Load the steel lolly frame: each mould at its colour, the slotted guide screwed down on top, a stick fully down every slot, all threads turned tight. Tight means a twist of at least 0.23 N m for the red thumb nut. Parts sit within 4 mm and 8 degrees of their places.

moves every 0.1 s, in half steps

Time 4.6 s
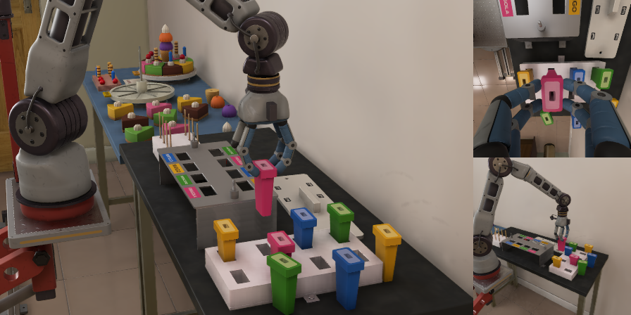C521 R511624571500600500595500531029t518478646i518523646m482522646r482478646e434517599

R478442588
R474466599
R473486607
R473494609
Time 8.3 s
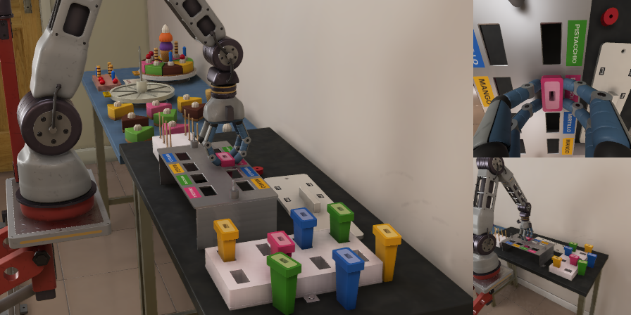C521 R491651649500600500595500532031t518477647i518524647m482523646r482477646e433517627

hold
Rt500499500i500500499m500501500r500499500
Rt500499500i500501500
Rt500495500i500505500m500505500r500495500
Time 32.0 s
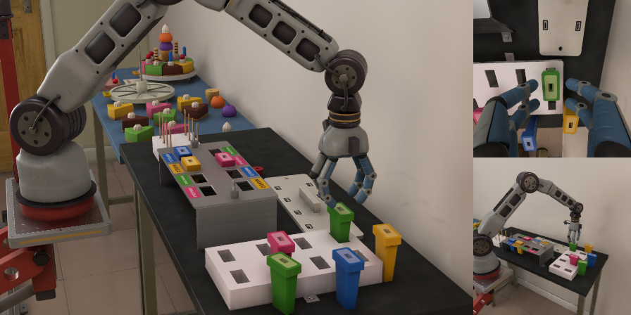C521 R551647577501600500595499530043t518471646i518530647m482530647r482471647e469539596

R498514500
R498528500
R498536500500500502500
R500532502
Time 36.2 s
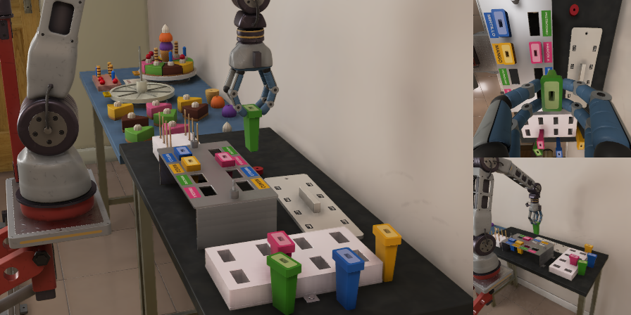C521 R505618640500600499595500530028t518478647i518522646m482521646r482477646e422513619

R433500592
R433504592502498500500
R435510590
R445528575
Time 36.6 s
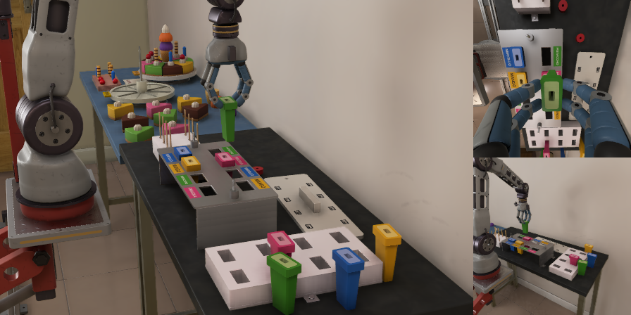C521 R491619659500600500595500531028t518478647i518522646m482521646r482477646e415512622

R460542557
R475546533
R490538515
R497522504
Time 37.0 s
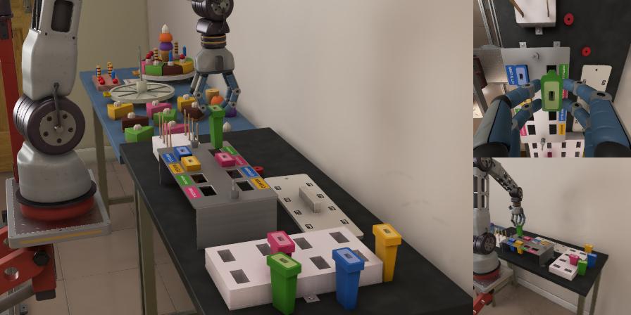C521 R485627667500600500595500531028t518478647i518522646m482521646r482477646e417512625

R500508500
hold
hold
R500510500
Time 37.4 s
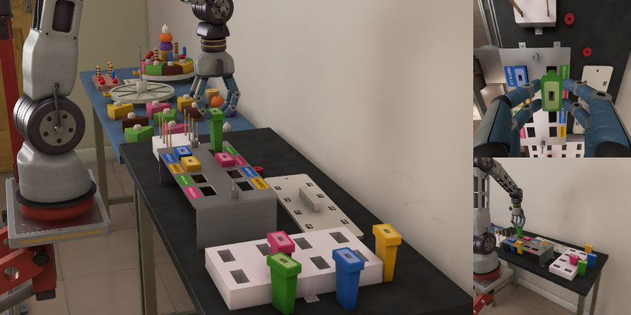C521 R485628667500600500595500531028t518478647i518522646m482521646r482477646e418513625

R500524500500498500500
R500544500
R500556500
R500566502
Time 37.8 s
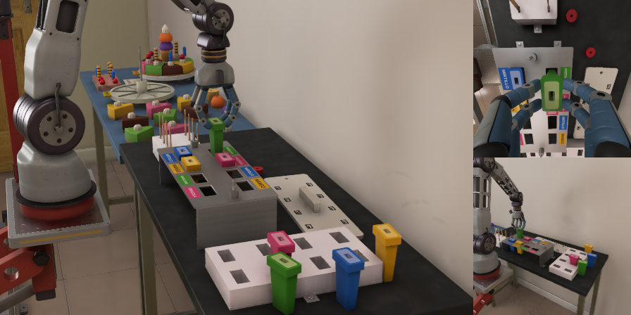C521 R485636667500600500595500532028t518478647i518522646m482521646r482477646e422514628

R500568500
R500558500
R500544500
R500530500
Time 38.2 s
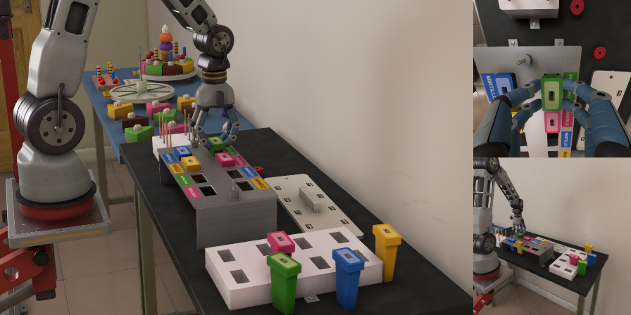C521 R485648667500600500595500532028t518478647i518522646m482521646r482477646e429517633

R500522500
R500512500
hold
R500500500
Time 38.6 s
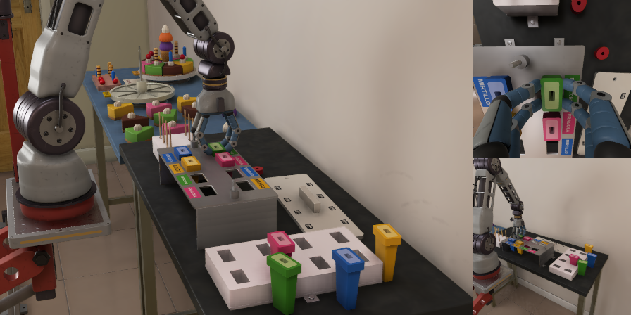C521 R485651667500600500595500532028t518478647i518522646m482521646r482477646e431517634

hold
Rt500510497i500487496m500487496r500514496
Rt500503499i500495499m500495499r500505499
R500498500t500499500i500501500m500501500r500499500
hold
R500496500t500499500r500499500
Ri500501500m500500499
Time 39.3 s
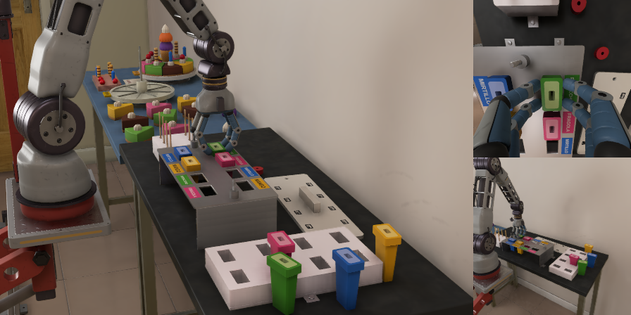C521 R485651667500600500595500532033t518475647i518524647m482523647r482475647e431517634

Rt500497500i500503500m500502500r500497500
Rt500494500i500506500m500507500r500494500
Rt500495500i500505500r500495500
Rm500504500r500498500
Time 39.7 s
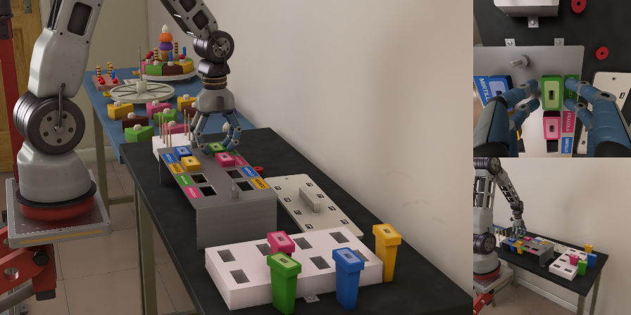C521 R485651667500600500595500532043t518470647i518529647m482529647r482470647e431517634

R500494500
R500480500
R501464492t500501500
R505452480
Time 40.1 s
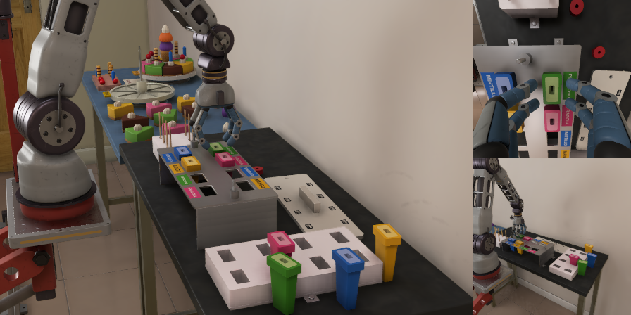C521 R485646666500600500595500532043t518470647i518530647m482529647r482470647e428516632

R512454459
R519470434
R524488412
R526498399
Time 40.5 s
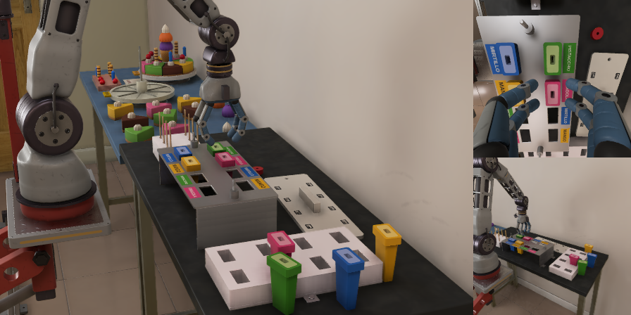C521 R490640652500600501595500532043t518471647i518530647m482529647r482470647e424514625

R529500393
R529502391
R529500393
R529500393
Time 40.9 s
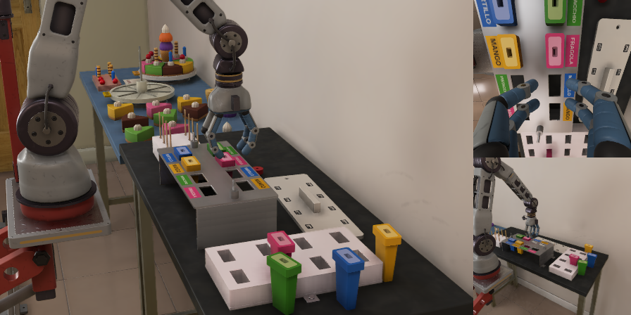C521 R496640630500600501595500532043t518471647i518530647m482529647r482470647e425514619

R529500391
R529502391
R531500391
R531500393
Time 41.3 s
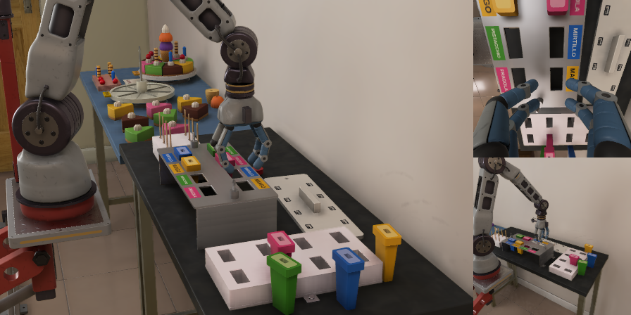C521 R502640607500600501595500532043t518471647i518530647m482529647r482470647e429515612

R529500393
R529500393498502500500
R531500391
R531500391
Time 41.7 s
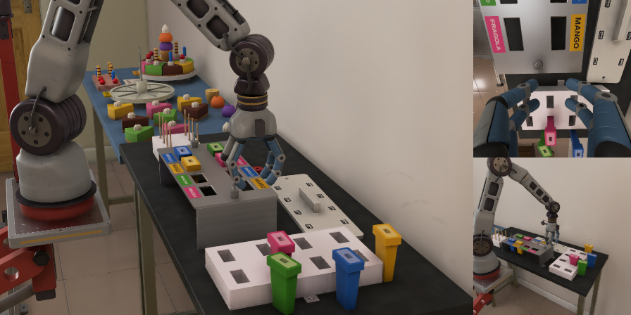C521 R508640585500600501595500531043t518471647i518530647m482529647r482470647e435517604

R529500393
R529498393
R531500393
R529500391
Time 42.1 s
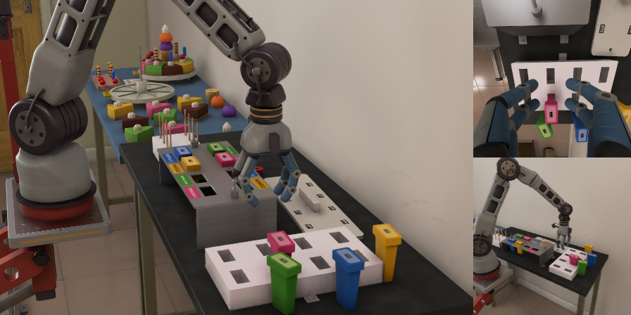C521 R514640563500600501595500531043t518471647i518530647m482529647r482470647e442521595

R528508397
R525516407
R520526430
R512530457
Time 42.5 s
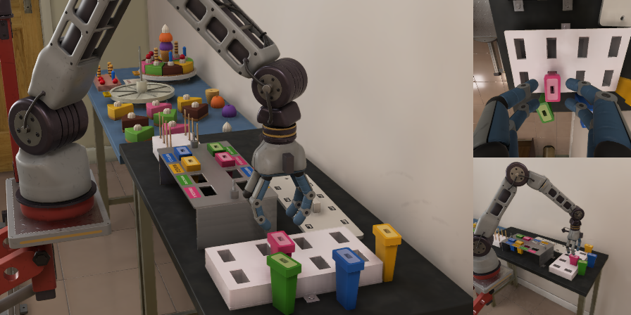C521 R518644546500600501595500531043t518471647i518530647m482529647r482470647e449528585

R506524483
R501512496
R500502500
hold
hold
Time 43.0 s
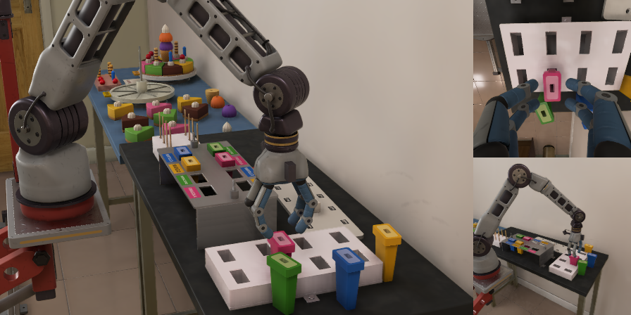C521 R519646545500600500595500531043t518471647i518530647m482529647r482470647e451529583

R500514500498502500500
R502528500
R502536500
R502530498
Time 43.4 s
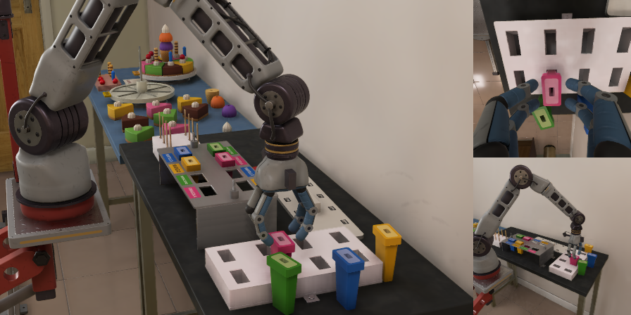C521 R519651545500600500595500530043t518471647i518530647m482529647r482470647e453531582

R500518500
R500508500
hold
Rt500502500i500498500m500498500r500502500
Rt500505500i500494500m500495500r500506500
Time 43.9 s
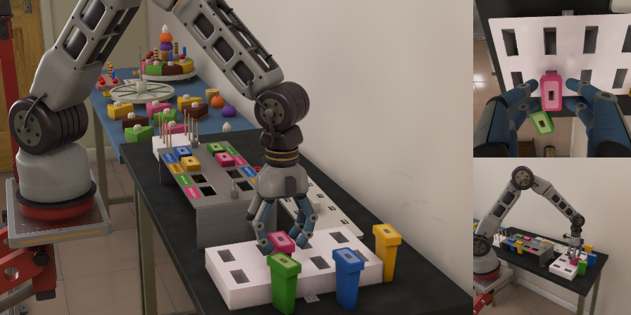C521 R519653545500600500595500530042t518471647i518529647m482529647r482471647e454532582

Rt500505500i500491500m500491500
Rt500505500i500495500m500495500r500505500
Rt500506500i500494500m500495500r500506500
Rt500503499i500497499m500497499r500504499
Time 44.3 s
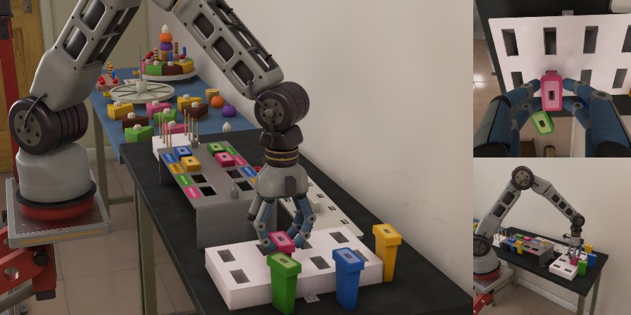C521 R519653545500600500595500530031t518477647i518524647m482524647r482476647e454532582

Rt500507498i500489497m500489497r500510497
Rt500511496i500482493m500482494r500516494
Rt500513495i500480492m500480493r500518493
Ri500481493
Rm500482493
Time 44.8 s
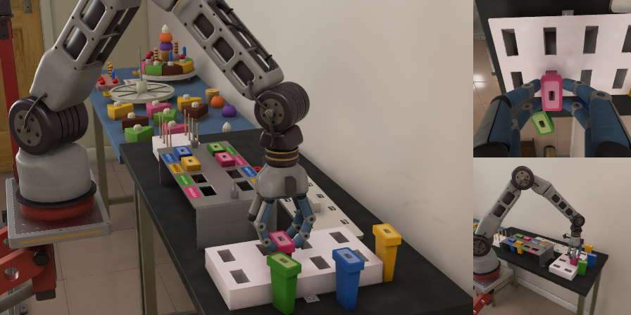C521 R519654545500600500595500530029t518477646i518522646m482522646r482477646e454532582

hold
hold
R500486500
R500468500
R500440500
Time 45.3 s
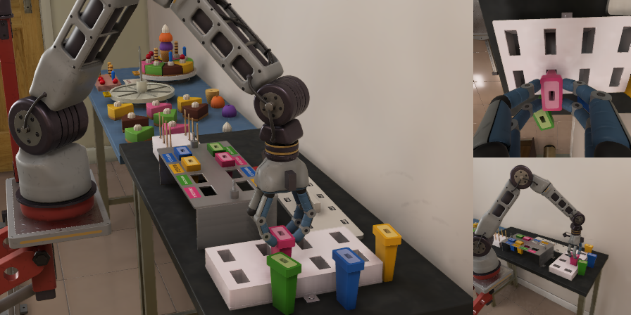C521 R519650545500600500595500530029t518477646i518522646m482522646r482477646e453531582

R500418502
R495398505
R490394515
R480400532
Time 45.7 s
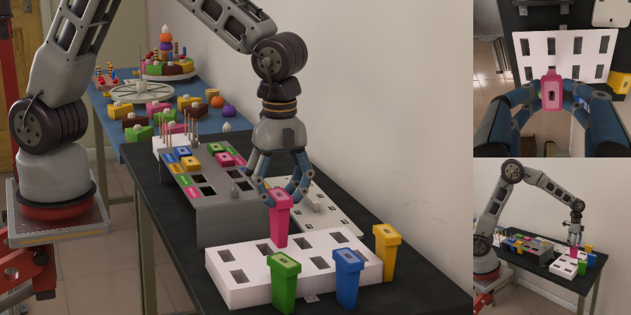C521 R518629546501600499595500530029t518477646i518522646m482522646r482477646e445524587

R471414553
R458438573
R450460586
R445482593
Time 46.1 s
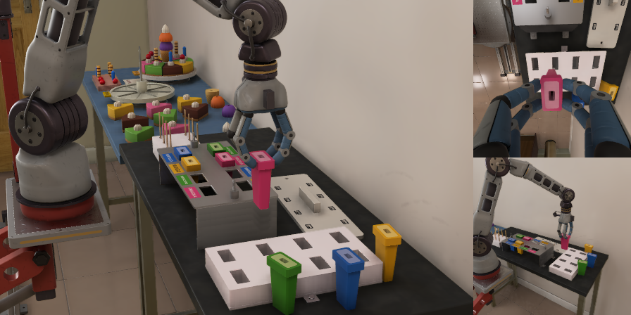C521 R509618562501600499595500530029t518477646i518522646m482522646r482477646e432517597

R445494593
R443500595
R443500595
R443498595
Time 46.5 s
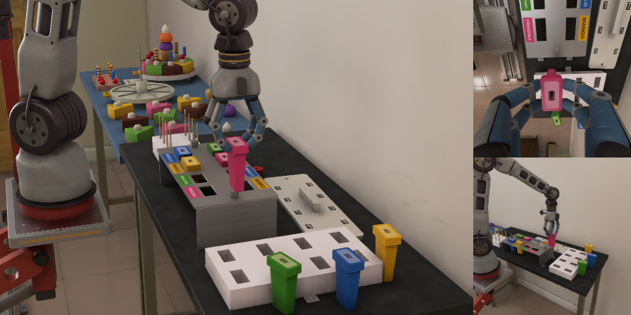C521 R497618581501600499595500530029t518477646i518522646m482522646r482477646e418512607

R445500595
R445504595
R447512592
R455528575
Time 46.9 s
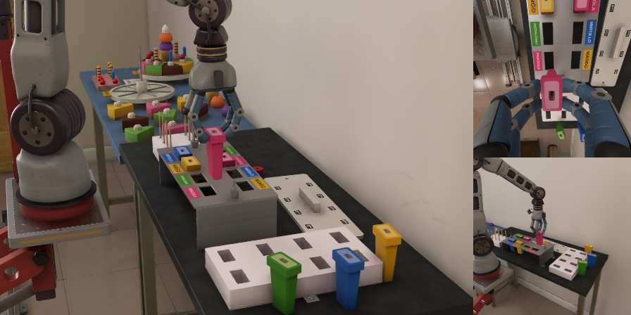C521 R486619600501600499595500530028t518477646i518522646m482522646r482477646e405510612

R468544554
R482546532
R492536515
R497520504502498500500
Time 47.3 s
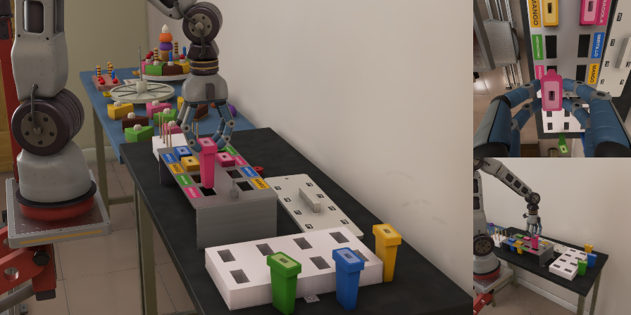C521 R483628606500600499595500530028t518477646i518522646m482522646r482477646e405510613

hold
hold
hold
R500510498
R500524498
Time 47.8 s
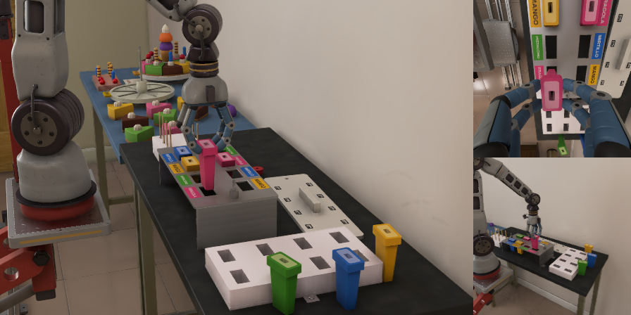C521 R483629606500600500595500531028t518477646i518522646m482522646r482477646e406510613

R500544500
R500556500
R502566500
R500568500
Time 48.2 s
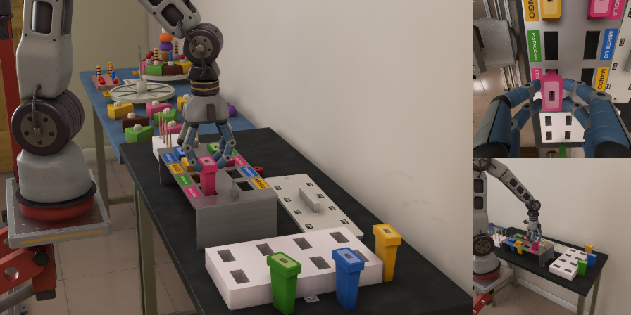C521 R483640606500600500595500531028t518477646i518522646m482522646r482477646e414511612

R500558500
R500544500
R500530500
R500522500
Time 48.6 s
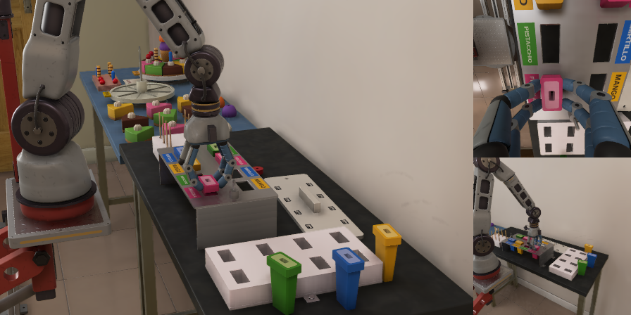C521 R483650606500600500595500531028t518477646i518522646m482522646r482477646e423513611

hold
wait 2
R500500500
Rt500509497i500486496m500486496r500514496
Rt500503499i500495499m500495499r500505499
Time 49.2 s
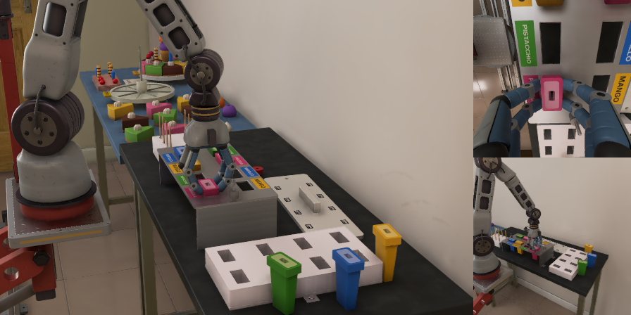C521 R483651606500600500595500531029t518477646i518522646m482522646r482477646e424513611

R500498500t500499500i500501500m500501500r500499500
R500496502
Ri500501500m500501500
R500498500t500499500r500499500
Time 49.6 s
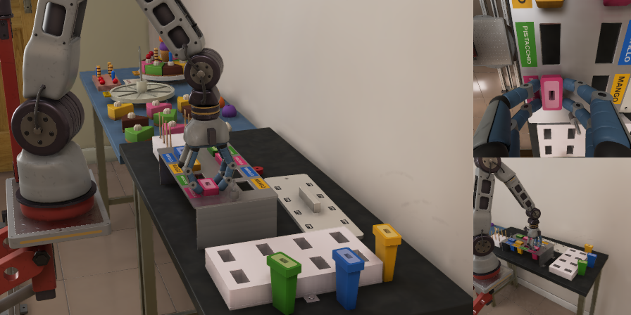C521 R483651606500600500595500531033t518476647i518524647m482524647r482475647e424513611

Rt500497500i500502500m500502500r500497500
Rt500494500i500506500m500506500r500495500
Rt500496500
Ri500504500m500504500
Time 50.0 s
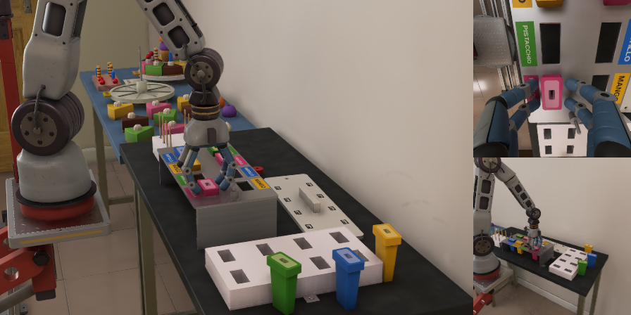C521 R483651606500600500595500531043t518471647i518529647m482529647r482471647e424513611

R500488500
R500472500
R506458489
R512450473500498500500
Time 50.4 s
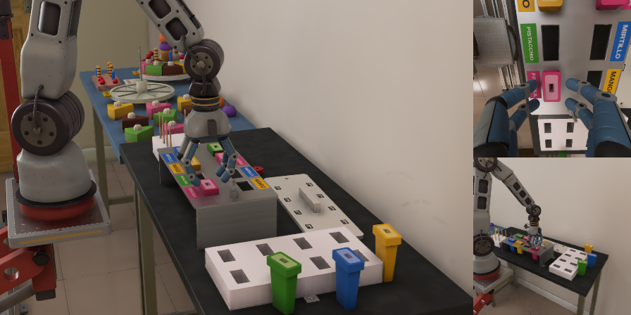C521 R484645605500600500595500531043t518471647i518529647m482529647r482470647e420512611

R525460447500496500500
R535478422500492500500
R546496403500490500500
R547498395500488500500
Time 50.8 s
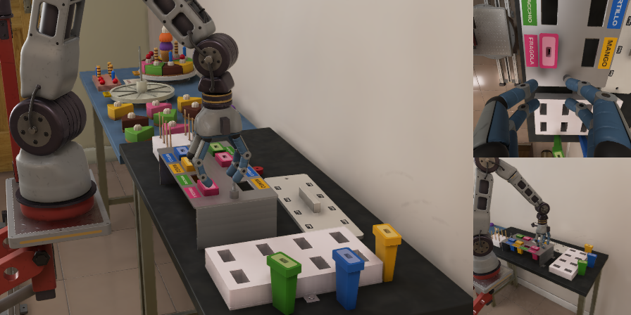C521 R491640588501600501593499537043t518471647i518530647m482529647r482470647e422513608

R551500392498488500500
R551500390498488500500
R551500390498490500500
R549500392498490500500
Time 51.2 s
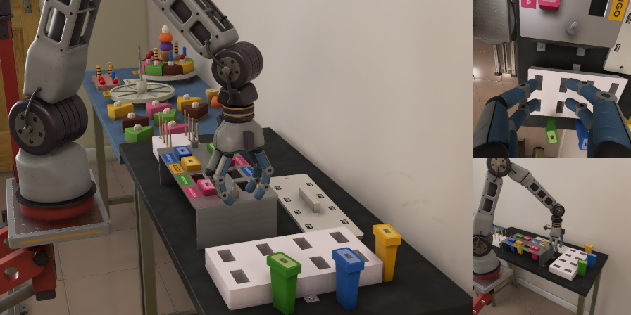C521 R502640566500600501590499544043t518471647i518530647m482529647r482470647e433517598

R549500392498488500500
R549500392500488500500
R549500392500488500500
R551500392498490500500
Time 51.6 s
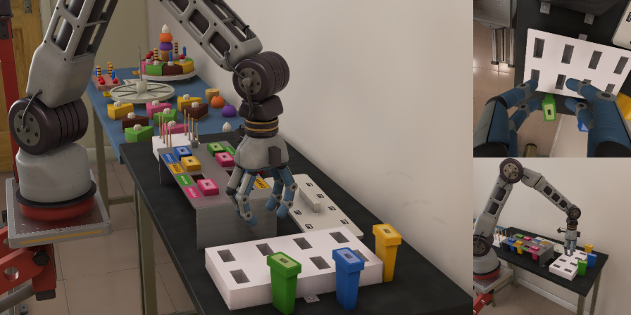C521 R510640546500600501586499551043t518471647i518530647m482529647r482470647e443524586

R548510400498490500500
R542524411498490500500
R529534437
R517536466498496500500
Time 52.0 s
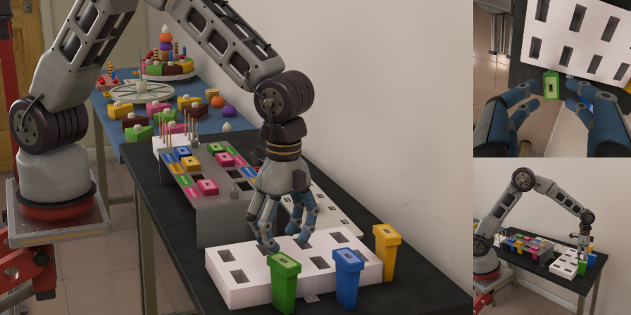C521 R519645528500600500583500556043t518471647i518530647m482529647r482470647e452533575

R506526487
hold
hold
hold
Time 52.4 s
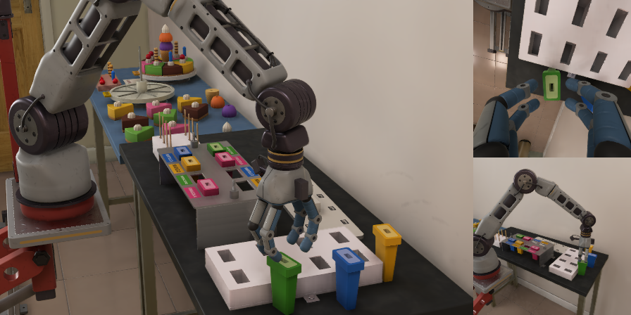C521 R520648527500600500582500557043t518471647i518530647m482529647r482470647e454535574

R500514502
R500528502
R500536502
R500532500
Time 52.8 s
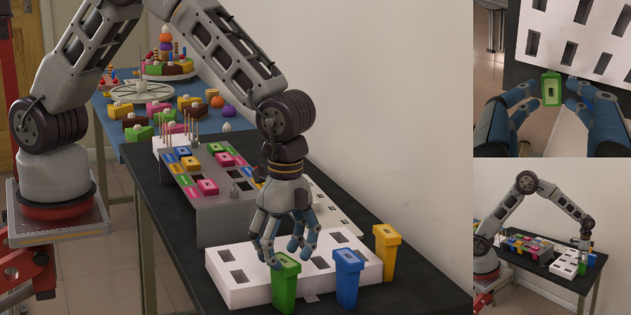C521 R520652527500600500582500557043t518471647i518530647m482529647r482470647e455536573

R498520500
hold
R500500500
Rt500502500i500498500m500498500r500502500
Rt500505500i500494500m500494500r500506500
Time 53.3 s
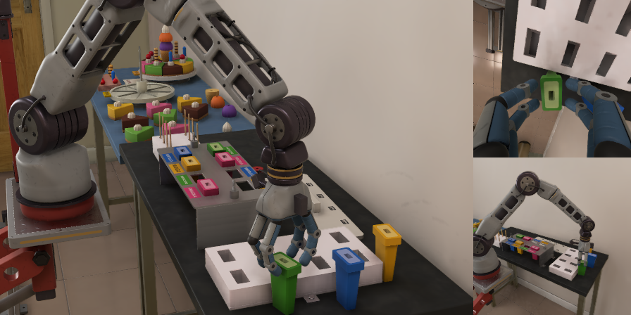C521 R519655527500600500582500557043t518471647i518529647m482529647r482470647e456537572

Rt500508500r500509500
Rt500505500i500494500m500495500r500505500
Rt500505500i500494500m500495500r500505500
Rt500502499i500496499m500496499r500503499
Rt500507498i500490497m500490497r500511497
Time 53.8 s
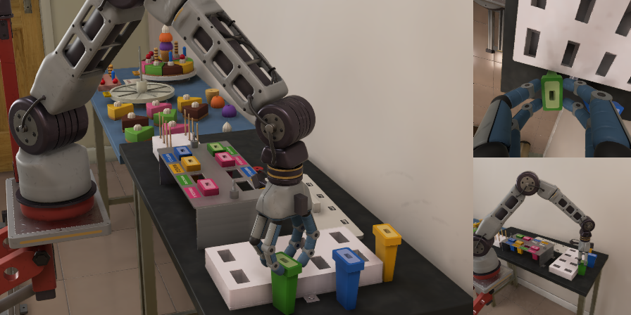C521 R519655527500600500582500557030t518477647i518523647m482523647r482477647e456537572

Rt500512496i500483494m500483494r500518494
Rt500514495i500481493m500481493r500520493
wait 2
R500486500t500512496
R500468500
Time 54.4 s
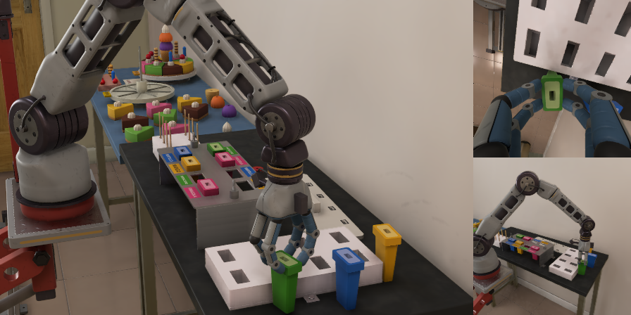C521 R519653527500600500582500557029t518478646i518523647m482523646r482478647e456537572

R500438500
R500416502
R497398506500502500500
R494394513
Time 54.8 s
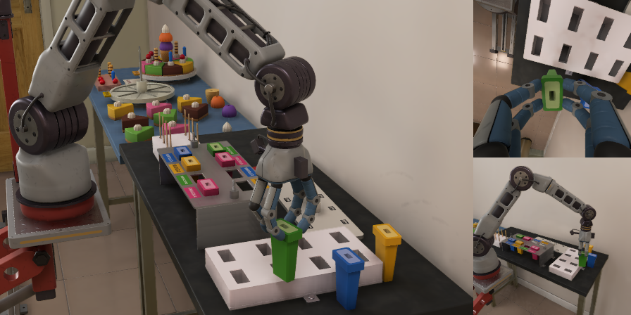C521 R519636528500600500583500556029t518478646i518523647m482523646r482478647e450532576

R485398532500502500500
R477410551500504500500
R468432574502506500500
R462458590502508500500
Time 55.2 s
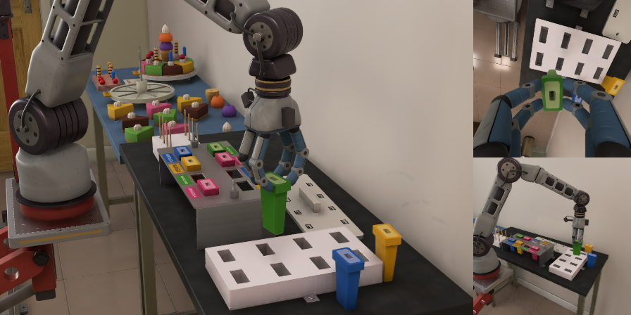C521 R514619539501600500584500554029t518478646i518523647m482523646r482478647e440523586

R456480599500508500500
R456492603500510500500
R456498603502510500500
R456500603502508500500
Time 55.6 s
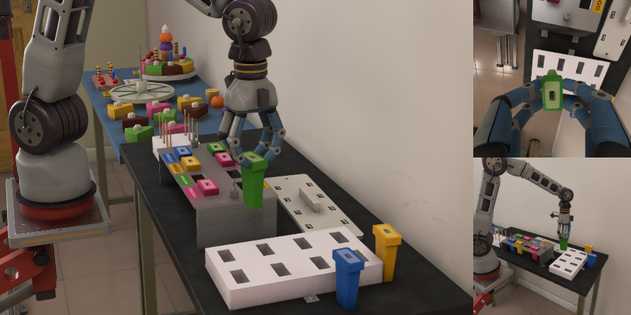C521 R505618560501600500588499548029t518478646i518523646m482523646r482478647e428516598

R456500603502508502500
R456500603502508502500
R456500603502510500500
R454500603500510500500
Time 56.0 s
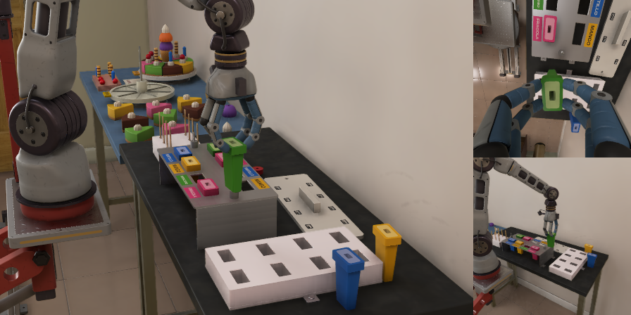C521 R496618582500600500591500542029t518478646i518523646m482523646r482478647e417512607

R456500603500508500500
R456500601502508500500
R456498601502508500500
R456500603502508500500
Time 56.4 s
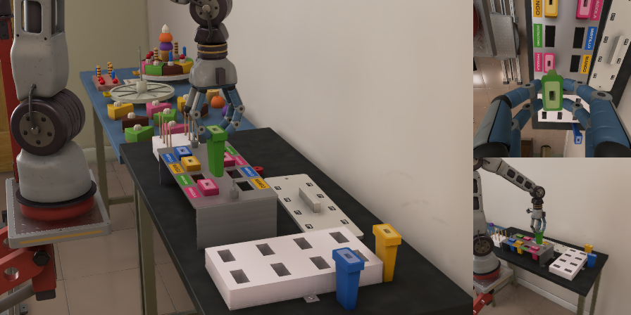C521 R487618602500600499593500537029t518478646i518523646m482523646r482478647e404510613

R456504603502508500500
R458512599502508500500
R465528582502508500500
R473544561502506500500
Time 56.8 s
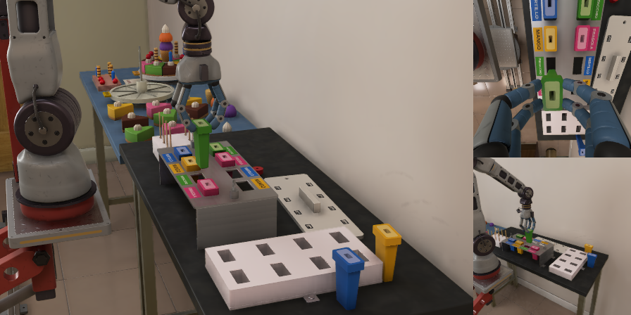C521 R478622621500600499595500531029t518478646i518523646m482523646r482478647e397510613

R485546534
R494538515
R499520504
hold
